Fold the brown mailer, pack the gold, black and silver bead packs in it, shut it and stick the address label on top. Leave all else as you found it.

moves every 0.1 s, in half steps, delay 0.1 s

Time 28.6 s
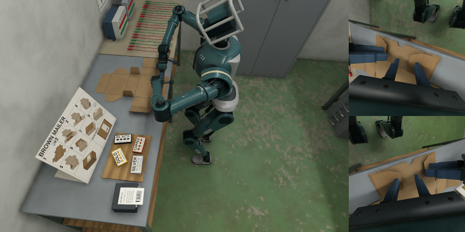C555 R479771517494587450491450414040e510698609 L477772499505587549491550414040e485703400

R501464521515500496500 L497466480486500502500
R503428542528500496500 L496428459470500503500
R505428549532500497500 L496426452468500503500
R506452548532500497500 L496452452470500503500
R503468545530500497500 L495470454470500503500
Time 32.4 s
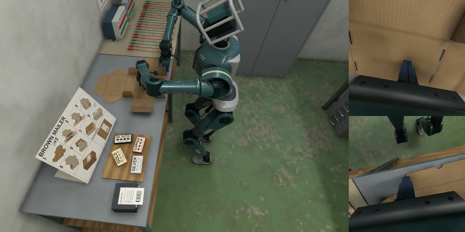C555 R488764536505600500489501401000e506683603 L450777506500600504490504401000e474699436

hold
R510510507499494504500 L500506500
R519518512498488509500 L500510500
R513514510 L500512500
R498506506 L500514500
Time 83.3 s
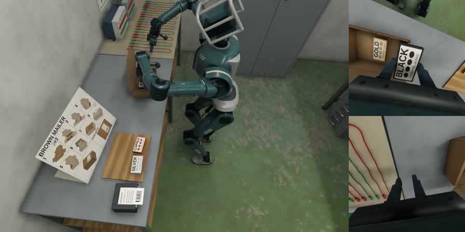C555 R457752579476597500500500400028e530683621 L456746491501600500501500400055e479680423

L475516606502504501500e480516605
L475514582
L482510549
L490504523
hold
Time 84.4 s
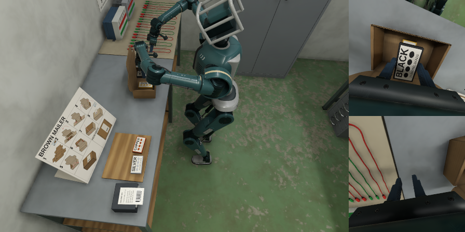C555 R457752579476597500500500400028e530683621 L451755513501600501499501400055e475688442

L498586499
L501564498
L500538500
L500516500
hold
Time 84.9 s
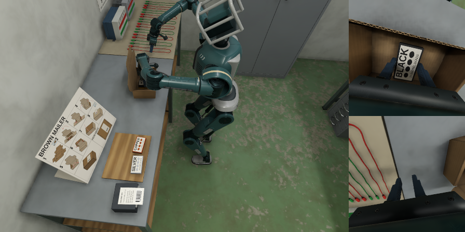C555 R457752579476597500500500400028e530683621 L451772513501600501499501400055e474696444

hold
L500500500500500500514
hold
hold
hold
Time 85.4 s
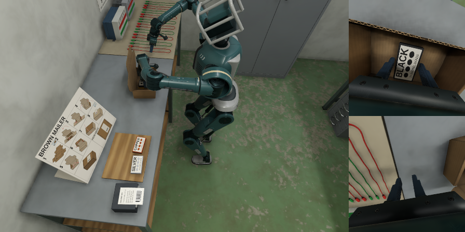C555 R457752579476597500500500400028e530683621 L451772513501600501499501400069e474696443

L500494500
L500460500
L500426500
L500408500
L502410494e510448487
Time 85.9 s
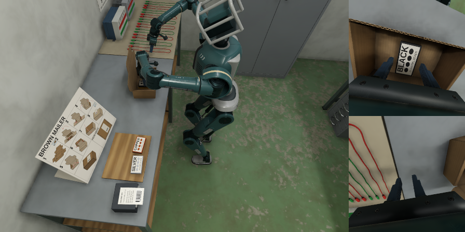C555 R457752579476597500500500400028e530683621 L451761513501600501499501400069e475689442

L513426457501500498500
L523446417502496497500
L526468389502482497500
L522486379500468497500
L516498374498460499500e538488388
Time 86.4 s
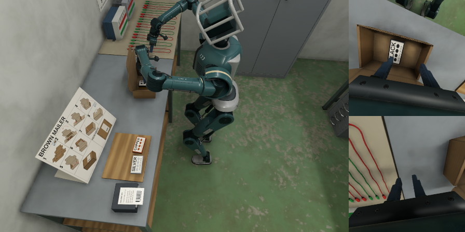C555 R457752579476597500500500400028e530683621 L455746495502600503507503400069e480681419

L512504371498456499500e546494389
L507506372498456499500e553502394
L502510371498458499500e558510401
L497510372498458499500
L497512372498458499500
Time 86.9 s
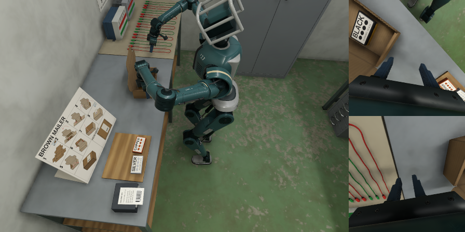C555 R457752579476597500500500400028e530683621 L457747461501600502545502411069e494682391

L493512374498458499500
L490514374498458499500
L487514375500460500500e564522446
L486514374500460500500
L484514375497458500500
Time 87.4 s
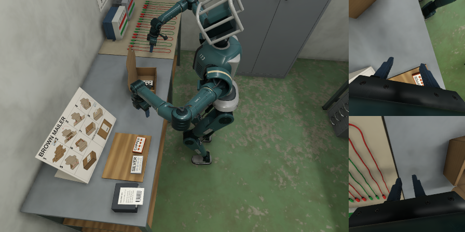C555 R457752579476597500500500400028e530683621 L454750427500600503575502434069e512689374

L486516374497458500500
L487516375498460499500
L487514375498460499500
L492514376499458502500
L496514376499458502500e526506489
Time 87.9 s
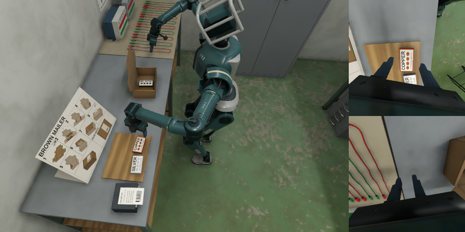C555 R457752579476597500500500400028e530683621 L450754393500600502595501467069e522695368

L503514384498462499500e522506491
L506510399497468500500e518508493
L509510432497478500500
L506504462499488502500
L501500486500494500500
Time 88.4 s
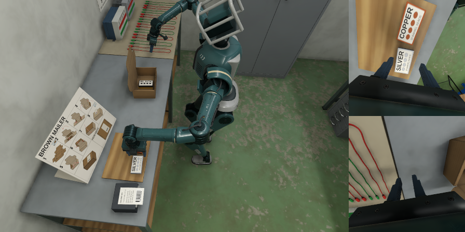C555 R457752579476597500500500400028e530683621 L451757368499600501600501496069e527697366

hold
hold
hold
L491540488
L483578479
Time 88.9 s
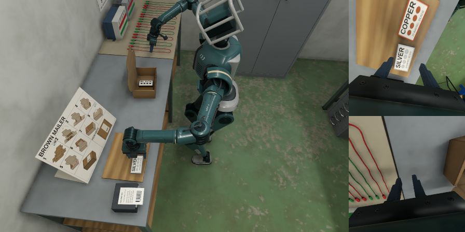C555 R457752579476597500500500400028e530683621 L450758367499600501600501497069e525697367

L487584480
L496562489
L500532497
L500510500
hold
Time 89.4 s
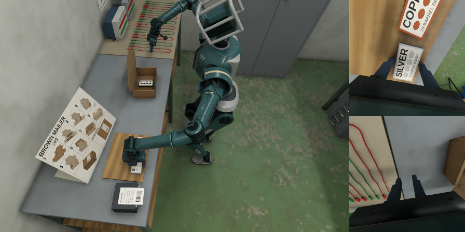C555 R457752579476597500500500400028e530683621 L448774363499600502600501497069e521699368

hold
L500500500500500500482
hold
hold
hold
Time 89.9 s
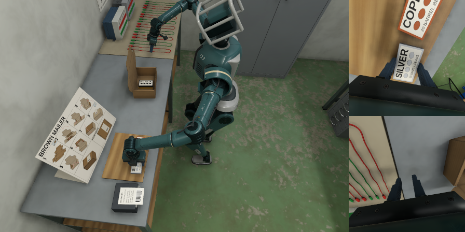C555 R457752579476597500500500400028e530683621 L448774363499600502600501497056e521699368

L500494500
L500470500500500500494
L500444507499504502500
L501434546500516500500
L502440590500530500500
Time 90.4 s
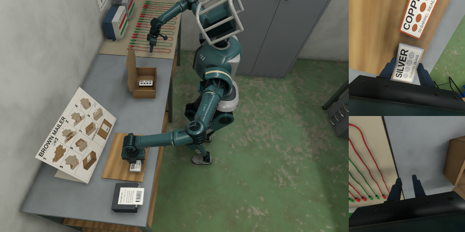C555 R457752579476597500500500400028e530683621 L448764367499600501600501492055e524698367

L503454618500536500500e499486502
L507466626500538500500e488482506
L510472628501538498500e480480510
L512474630501538498500
L512476630501538498500
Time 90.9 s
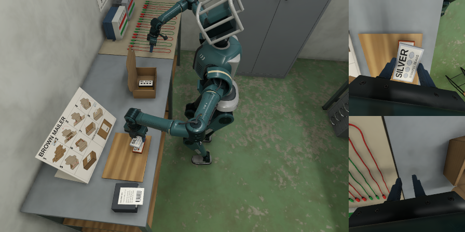C555 R457752579476597500500500400028e530683621 L451755400499600501591501459055e520693369

L512476630501538498500
L514476631500538500500e447474533
L515478629500538500500e444466540
L513478628502538501500e441466548
L512478630503538500500e436468557
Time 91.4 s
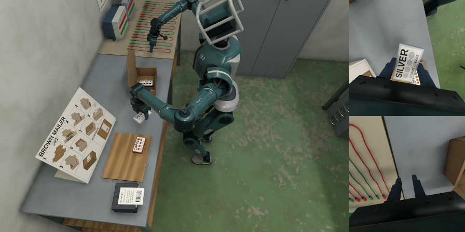C555 R457752579476597500500500400028e530683621 L455749434500600501571501430055e506686379

L510480628501538498500
L508482629500538500500
L506486630500538500500
L502490632502538501500e437480596
L496494630502536501500e443484605
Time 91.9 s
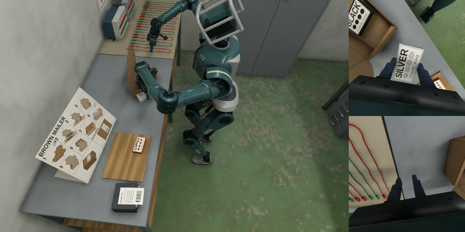C555 R457752579476597500500500400028e530683621 L457745469501600501542500409055e488679401

L492498630500536500500e449492610
L488504629500538500500e454504616
L482510627502538501500e463512618
L476516615502534501500e474518611
L473518598502530501500
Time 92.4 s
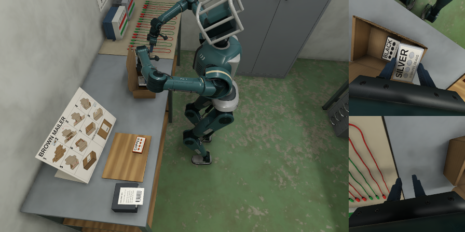C555 R457752579476597500500500400028e530683621 L454747503501600500510500400055e477681432

L479514567502520501500
L485510536502512501500
L490504513
hold
hold
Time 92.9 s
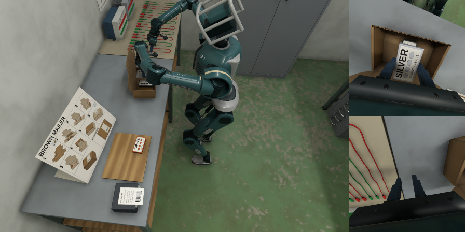C555 R457752579476597500500500400028e530683621 L451749513501600501499501400055e476684442

hold
hold
hold
L500498497
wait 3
L500530500
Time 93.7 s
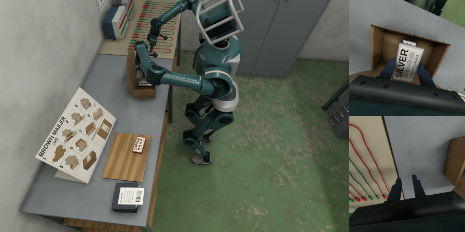C555 R457752579476597500500500400028e530683621 L451749513501600501499501400055e476684441

L498560499
L500576500
L500570500
L501554498
L500534500
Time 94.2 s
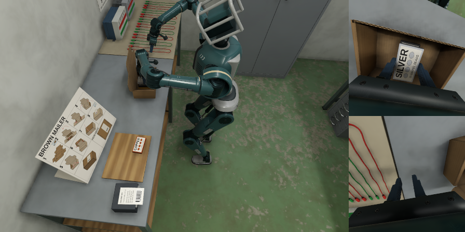C555 R457752579476597500500500400028e530683621 L451766513501600501499501400055e475693442

L500514500
L500504500
hold
hold
R502450514498522496504 L500500500500500500514
R502402524495544494500 L500494500
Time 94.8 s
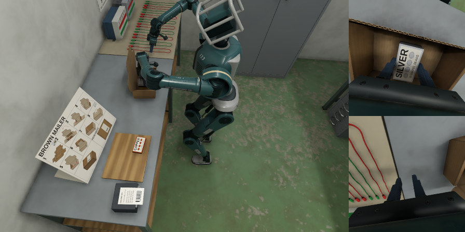C555 R457749580477597501494499400032e531682621 L451768513501600501499501400060e474694442

R500378523493552492500 L500464500
R496380515492552491500e499452482 L500432500
R489378504492554491500e487444470 L500416500
R485378494493554492500e477442460 L506414495498496499500
R476384479493552492500e464442448 L525418471498478499500
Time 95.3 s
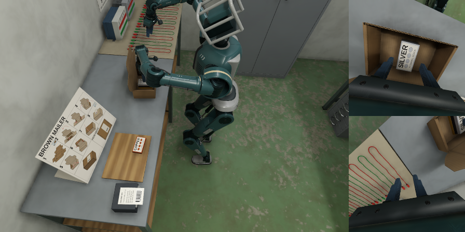C555 R456716583485599503448495415032e530669615 L452751512501600501500501400069e476685441

R466394462493552492500 L544420443501458498500e519440432
R453418439494552491500 L542420424502450497500e527440415
R445446420493552492500 L532418419502448497500
R439494411493552492500 L513420417501446498500
R439536411493552492500 L498418413500446497500
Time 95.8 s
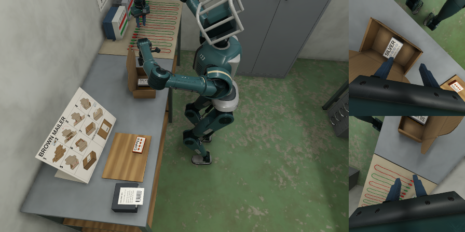C555 R443698567495600501413496450032e513659594 L460730493501600503542502409069e483671420

R446568422493552492500 L480420414501446496500
R454586432492552494500 L465424418501446496500
R464592445492548494500e458534463 L448430420500446497500
R471586458494542495500e467530470 L431438425500448497500
R482560474495528496500 L416454436501448498500
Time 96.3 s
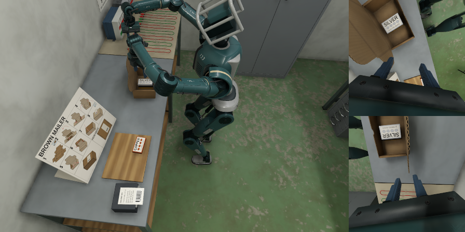C555 R432719550501600496400501493032e500667581 L448710472502600504580501440069e490666408

R491534488497516498500 L406474451501448498500
R497514498 L411514482498448499500e477506543
L427552517498448499500
R500500500 L463574542500452500500
L497576550500458500500
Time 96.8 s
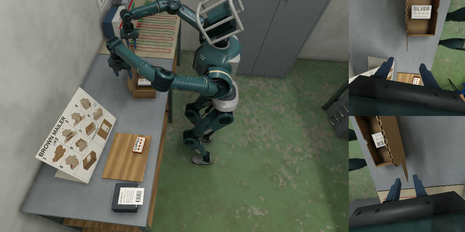C555 R430724548502600494400502500032e498669580 L429715470502600506599499484069e485669417

L513554540500472500500
L512530524500484500500
L504514511
L500504503502498501500
L500500500
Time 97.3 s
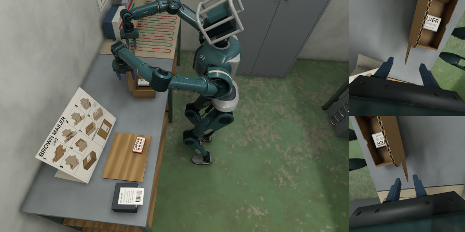C555 R430723548502600494400502500032e498669580 L431723476501600506600499499069e484671419

hold
hold
hold
R501520498500502500500 L500520503500500500463
R501540498 L502540504
R501550498500502500500 L502550504
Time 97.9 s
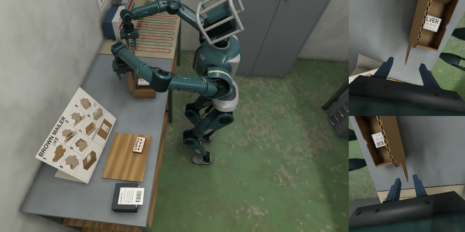C555 R431726548502600494400502501032e498670581 L431726476501600507600499499063e483672418

R501546498500502500500 L502546504
R503528500 L502528504
hold
hold
hold
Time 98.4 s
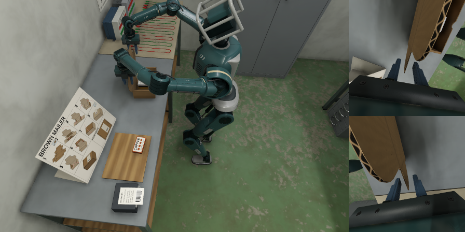C555 R431734548502600494400502502032e497672582 L432734477501600507600499499032e482675417

hold
hold
hold
R500498500
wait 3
R500500500500500500468 L500500500500498500468
hold
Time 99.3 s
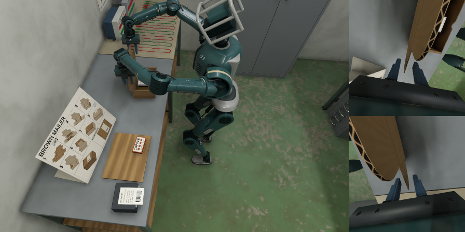C555 R431733548502600494400502502026e497672582 L432734477501600507600499500031e482675417

hold
hold
hold
hold
R503500500502514501500 L504500501499486502500e504488501
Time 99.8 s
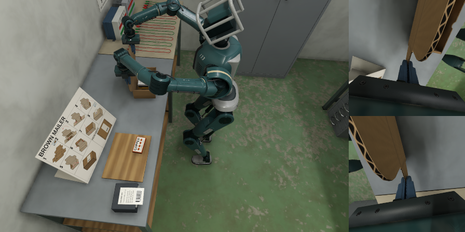C555 R431733548502600494400502502002e497672582 L432734477501600507600499500002e482675417

R511500498502538501500 L513500502499462502500
R518500496502552501500 L518500503499448502500
R516500495500550500500 L516500505499450502500
R515500494500546500500 L515500506498454499500
R513500492501544498500 L512500507498456499500
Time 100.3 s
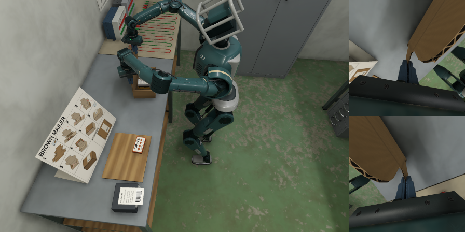C555 R435733547499600495408501540002e500668585 L436733477499600506592499539002e484671416

R512500491501542498500e505496504 L512500507498458499500
R512500491500542500500 L513500510499458502500
R513500490502542501500 L512500511499458502500
R511500488502542501500 L512500511498458499500e505480514
R511500486501550498500e501494496 L512500514498450499500
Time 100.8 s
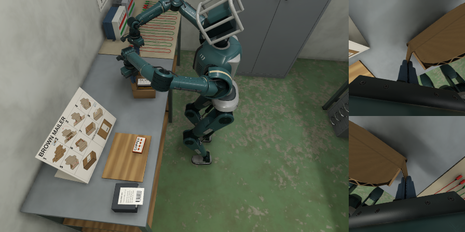C555 R438733544497600496431501572002e502666585 L439733480497600504570499571002e486667417

R513498480501566498500e499496494 L513500520497434500500
R514500475502576501500e502486487 L513500525499426502500
R512500474500576503500e501486486 L512500527499424502500
R512502474501570506500e502490491 L511502526501428506500
R511502476500564510500 L512502524500436510500
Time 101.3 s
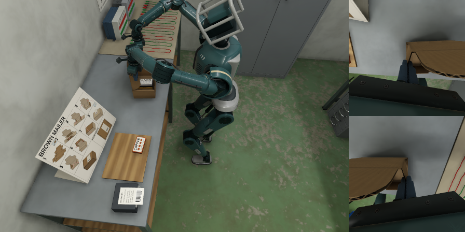C555 R442734538494600499488500599002e503663583 L442734486493600501513500599002e487661424

R516508482498548519500e517482508 L517508518500454520500
R524514491499524532500e530482530 L526514509501476531500
R534520498500508543500e536486545 L533520503500492540500e527468491
R537524501501500546500e534496548 L536524499498500546500e517484488
R534528501502496547500e523510545 L534528498498504546500e510488500
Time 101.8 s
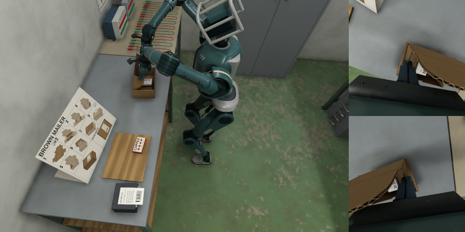C555 R449738536464593501510503599002e510660591 L449738488463593499492498600002e493653425

R533530503503496545500e509528542 L534532498496504545500e499496514
R530534503505496544500e496542532 L531534499496504545500e487508530
R524538501503496545500e482558527 L524536498498502546500
R520538500503496545500e472570517 L518538499496502548500e469530564
R517540501503498545500e463572502 L516540499495502546500e452562564
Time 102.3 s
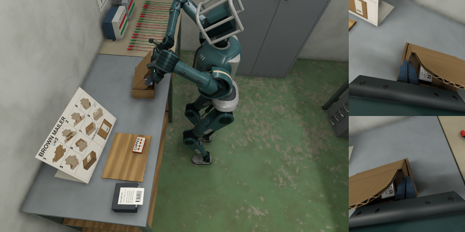C555 R456747537428569501504503600002e509673600 L457747487428569499497498600002e489656434

R513532500502498534500e470554493 L512530501496502535500e455566546
R507514498502498517500e483526492 L504514501498500519500
Re495506494
L499498502
hold
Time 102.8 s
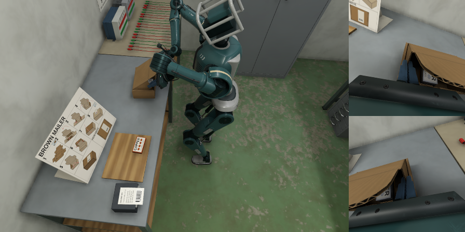C555 R458751537418557501503503600002e505680600 L459751487418557500498498600002e484665440

R498500499500500500534 L499498502499500502522
hold
R498500499
R498500499503498500500 L497500500
hold
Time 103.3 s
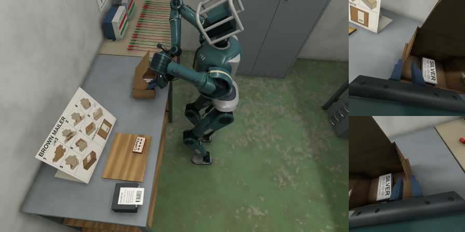C555 R458751536418557500503503600030e505680599 L459751487417556500498498600024e484665440

hold
hold
hold
R514492501500500487500 L516492499501500488500e502496474
R542476501500500467500 L543478500501500468500e510490434
R548466509488502456500 L560468513500500460500e515480444
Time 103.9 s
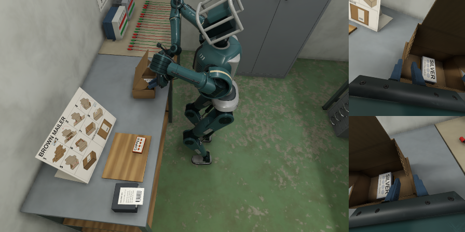C555 R462749537425566500503502600036e508675601 L463749487424565500498498600024e484664434

R527468521465504451500 L560468540500502467500e513478492
R506472532446506452500e602530597 L554474561498502473500e508480529
R496474535441508452500e593554589 L550478566498502476500e506486542
R496472532442508454500e574548561 L550478563497502478500
R493468525441508455500 L551478562499502479500
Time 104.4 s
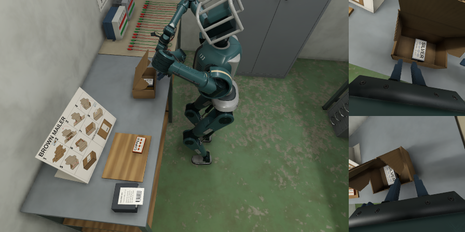C555 R465741544457585469517541590036e531680620 L478742501442582499499501600024e487659440

R493468522439506454500 L541482549501502483500
R491468518439506454500 L519492525500502490500
R487464510442506454500
R485462506442508454500
R484462501439508454500
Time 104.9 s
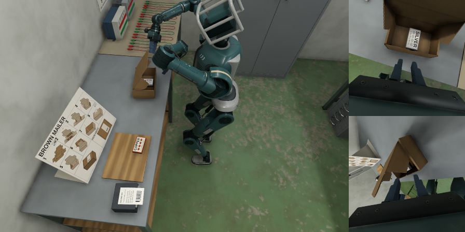C555 R461731548487567427546569556036e534690624 L483739507449586499501501600024e487659444

R482464494439508454500
R481466485442506454500
R480470480442506454500 L500500500
R481472478443508456500
R484476478447508460500e477532487
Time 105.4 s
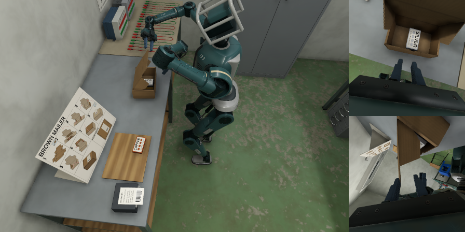C555 R456722545500522402577562514036e526699622 L483739507449586500501501600024e487659444

R489480482460504470500
R491488488475502481500
R496494495487502490500
R498498499495502496500
hold
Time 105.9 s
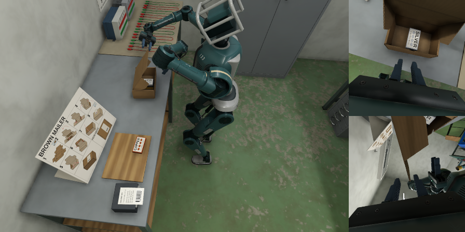C555 R454719542499500400586550500036e524703620 L483739507449586500501501600024e487659444

R500500500
hold
R502500487 L500500500500500500476
R504502465500500503500 L498500499
R503504450 L496500499
R504504445499502504500 L496500499500502500500
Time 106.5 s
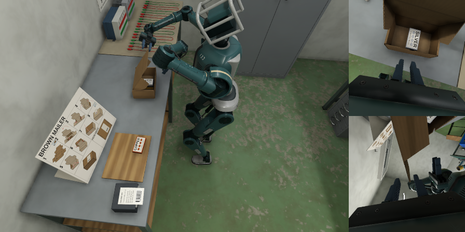C555 R455720537499500400586551500036e522704619 L483739507449586500501501600009e487659443

R504502458
hold
R500500497
hold
hold
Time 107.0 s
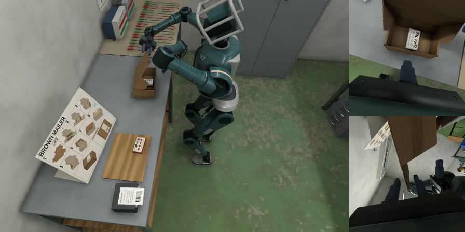C555 R455720531498500400585553499036e521704619 L482739507449586500502501600000e487659443

R500500500502500501464
hold
R500500500500500500500
hold
hold
hold
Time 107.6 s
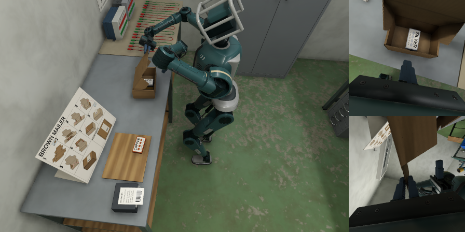C555 R455720531498500400585553499003e521704619 L482739507449586500502501600000e487659443

hold
hold
R503502500499500512500
R507506500499500532500
R513510500500500550500
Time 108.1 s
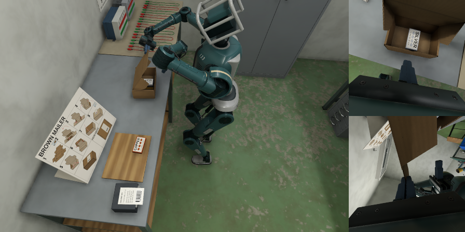C555 R456720531499501400581558500002e522705619 L482739507449586500502501600000e487659443

R513514500500500563500e512514507
R513518500500500570500e509516504
R511520498500500573500
R510522500499500567500
R508520499500500556500
